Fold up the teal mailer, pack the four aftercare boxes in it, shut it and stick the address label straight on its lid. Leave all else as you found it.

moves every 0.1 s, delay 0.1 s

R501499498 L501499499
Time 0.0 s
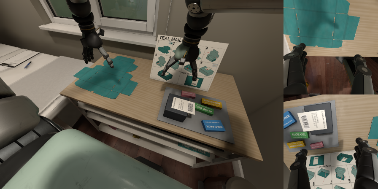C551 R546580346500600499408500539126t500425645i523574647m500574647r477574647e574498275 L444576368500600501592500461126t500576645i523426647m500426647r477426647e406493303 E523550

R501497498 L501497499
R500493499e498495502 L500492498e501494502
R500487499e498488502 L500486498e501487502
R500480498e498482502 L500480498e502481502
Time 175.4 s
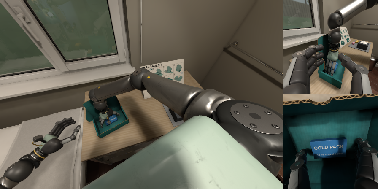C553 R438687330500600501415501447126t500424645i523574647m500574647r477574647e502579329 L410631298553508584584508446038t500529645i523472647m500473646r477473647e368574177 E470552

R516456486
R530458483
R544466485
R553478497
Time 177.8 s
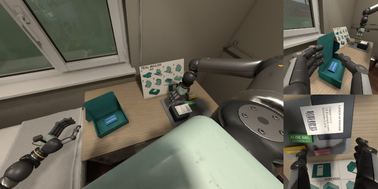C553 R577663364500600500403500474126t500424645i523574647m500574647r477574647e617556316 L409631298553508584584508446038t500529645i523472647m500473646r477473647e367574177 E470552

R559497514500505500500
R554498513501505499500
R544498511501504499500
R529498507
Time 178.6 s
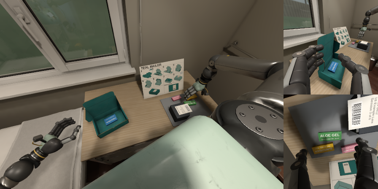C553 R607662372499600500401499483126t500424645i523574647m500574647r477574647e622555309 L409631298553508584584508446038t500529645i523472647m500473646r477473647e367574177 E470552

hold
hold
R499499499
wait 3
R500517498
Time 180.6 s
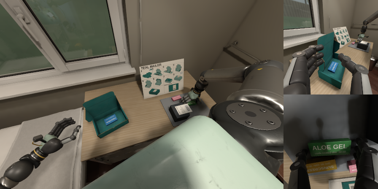C553 R607688372500600500401500483126t500427645i523571647m500571647r477571647e614562319 L409631298553508584584508446038t500529645i523472647m500473646r477473647e367574177 E470552

Rt500510500i500490500m500490500r500490500
Rt500508500i500489500m500489500r500489500
Rt500507500i500490500m500489500r500489500
Rt500503500i500497500m500501500r500496500
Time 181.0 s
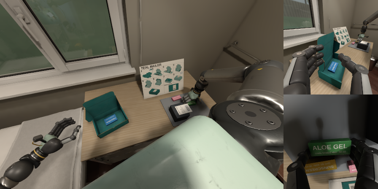C553 R607688372500600500401500483103t500438646i523559647m500559647r477559647e614562319 L409631298553508584584508446038t500529645i523472647m500473646r477473647e367574177 E470552

Rt500494500i500503500r500496500
Rt500500501i500499500m500498500r500501500
Rt500505501i500496500m500495500r500498500
Rt500511501i500493500m500492500r500496500
Rt500510501
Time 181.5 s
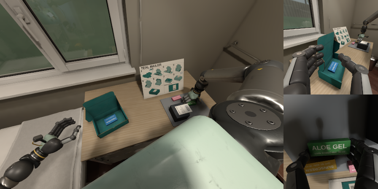C553 R607688372500600500401500483103t500436646i523557647m500557647r477553647e614562319 L409631298553508584584508446038t500529645i523472647m500473646r477473647e367574177 E470552

Rt500510500i500493500m500492500r500495500
Ri500492500m500491500
Rm500491501
hold
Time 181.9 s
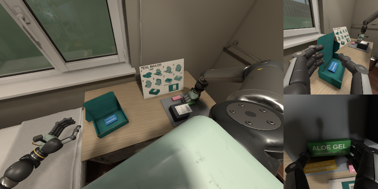C553 R607688372500600500401500483100t500438645i523556646m500556646r477548647e614562319 L409631298553508584584508446038t500529645i523472647m500473646r477473647e367574177 E470552

hold
hold
hold
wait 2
R500494499
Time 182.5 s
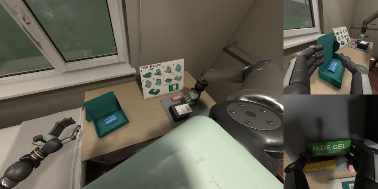C553 R607688372500600500401500483100t500438645i523555646m500555646r477547647e614562319 L409631298553508584584508446038t500529645i523472647m500473646r477473647e367574177 E470552

R500472499
R498449498
R488441495500499500500
R475447491500498500500
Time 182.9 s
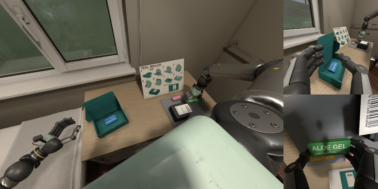C553 R606674371500600501401500483100t500438645i523555646m500555646r477547647e618558314 L409631298553508584584508446038t500529645i523472647m500473646r477473647e367574176 E470552

R457466488500496500500
R444487486499495500500
R437497484499495500500
R436499483500495500500
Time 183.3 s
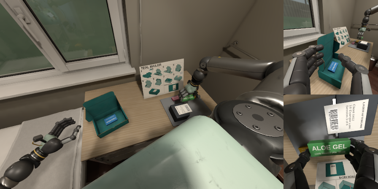C553 R587662367500600500403500477100t500438645i523555646m500555646r477547647e621555311 L409631298553508584584508446038t500529645i523472647m500473646r477473647e367574177 E470552

R439499482500494500500
R438499482500494500500e478503528
R438499483500495500500
R437498485500495501500
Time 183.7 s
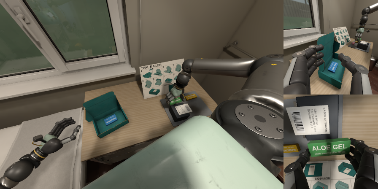C553 R560662359500600501405501469100t500438645i523555646m500555646r477547647e614557319 L409631298553508584584508446038t500529645i523472647m500473646r477473647e367574177 E470552

R438500482499494501500
R437500483500494500500
R438500482500494500500
R438499483500494501500e449506529
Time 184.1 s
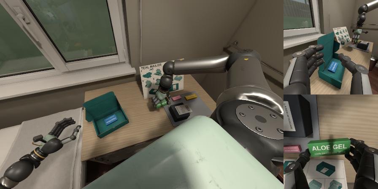C553 R533662352500600501408501461100t500438645i523555646m500555646r477547647e599560333 L409631298553508584584508446038t500529645i523472647m500473646r477473647e367574177 E470552

R438498483500495501500e444503527
R439499483500495500500e442505523
R440499483499494500500e441505518
R438499483500494501500e435497515
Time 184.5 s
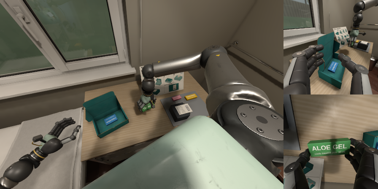C553 R506662345500600500411500453100t500438645i523555646m500555646r477547647e577562344 L409631298553508584584508446038t500529645i523472647m500473646r477473647e367574176 E470552

R439500482500495501500e435497510
R441501479500496500500
R441502475
R443504473500499501500e438501494
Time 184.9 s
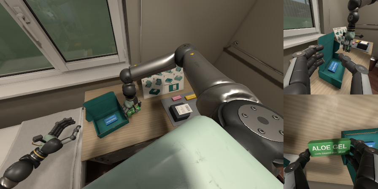C553 R480663337500600500415500447100t500438645i523555646m500555646r477547647e549562348 L409631298553508584584508446038t500529645i523472647m500473646r477473647e368574176 E470552

R446504473e440497490
R450504473e444501486
R459504476
R468503481t500510502i500493501m500493500
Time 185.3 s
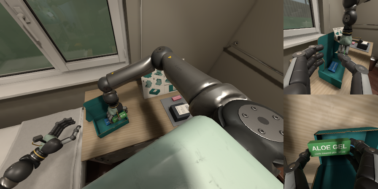C553 R457665325500600500415500447100t500438645i523555646m500555646r477547647e524562344 L410631298553508584584508446038t500529645i523472647m500473646r477473647e368574177 E470552

R483501490
R496500497 L502499500
hold
R502499500
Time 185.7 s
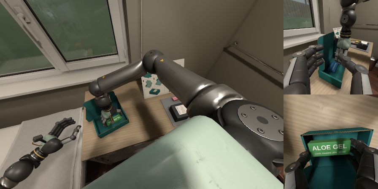C553 R450666322500600500415500447100t500439645i523556646m500556646r477547647e515564341 L410631298553508584584508446038t500529645i523472647m500473646r477473647e368574177 E470552

R501499499
hold
hold
R502499500
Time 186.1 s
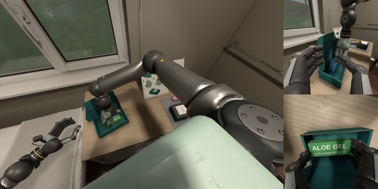C553 R450666322500600500415500447100t500439645i523556646m500556646r477547647e515564341 L410631298553508584584508446038t500529645i523472647m500473646r477473647e368574177 E470552

hold
hold
hold
hold
R492509495
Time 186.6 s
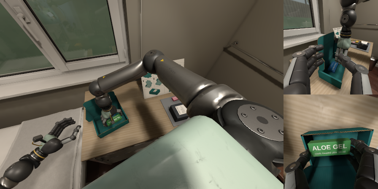C553 R450666322500600500415500447100t500439645i523556646m500556646r477547647e515564341 L410631298553508584584508446038t500529645i523472647m500473646r477473647e368574176 E470552

R484520492
R483529491
R486533494501500500500
R493534497
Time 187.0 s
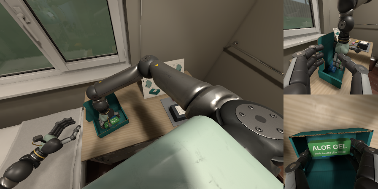C553 R445673319500600500415500447100t500439645i523556646m500556646r477547647e509570337 L410631298553508584584508446038t500529645i523472647m500473646r477473647e368574177 E470552

R499530499
R502524500
R502517500
R501509499
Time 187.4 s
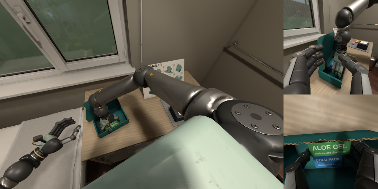C553 R443687319500600500415500447100t500439645i523556646m500556646r477547647e505578332 L410631298553508584584508446038t500529645i523472647m500473646r477473647e368574177 E470552

hold
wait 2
Rt500505501i500496501m500496501
Rt500499500i500500501m500500501
Ri500501500m500501500r500501500
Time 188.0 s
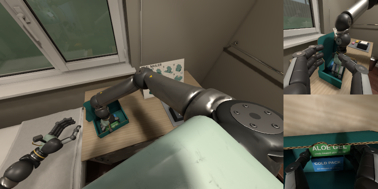C553 R442689318500600500415500447102t500437645i523557647m500557646r477547647e505579331 L410631298553508584584508446038t500529645i523472647m500473646r477473647e368574177 E470552

hold
Rt500499500i500501500m500501500r500502500
Ri500501500m500501500r500502500
Rt500496500i500505500m500505500r500506500
Rt500493500i500507500m500507500r500512500
Ri500510500m500509500r500514500
Rt500495500i500508500m500508500r500512500
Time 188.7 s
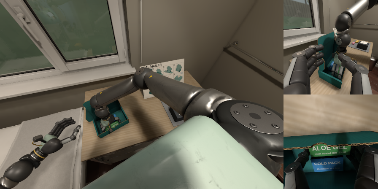C553 R443690318500600501415500447112t500433645i523562647m500562646r477554647e505579331 L410631298553508584584508446038t500529645i523472647m500473646r477473647e368574177 E470552

Rr500510499
Rt500499500i500501500
Rt500501500
Rr500502500
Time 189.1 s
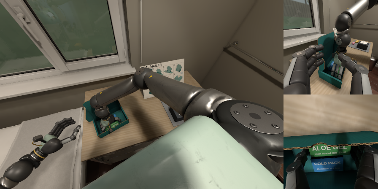C553 R443690318500600501415500447124t500428645i523570647m500570646r477567647e505579331 L410631298553508584584508446038t500529645i523472647m500473646r477473647e368574177 E470552

hold
hold
R502491500e499492502
R502476500
R505462501
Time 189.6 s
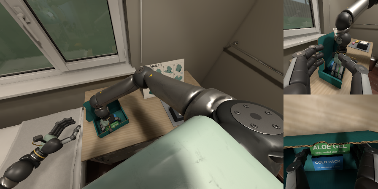C553 R443687318500600501415500447123t500429645i523569647m500570646r477569647e505578332 L410631298553508584584508446038t500529645i523472647m500473646r477473647e368574177 E470552

R512454502
R523456508
R537464515e535475522
R547478521
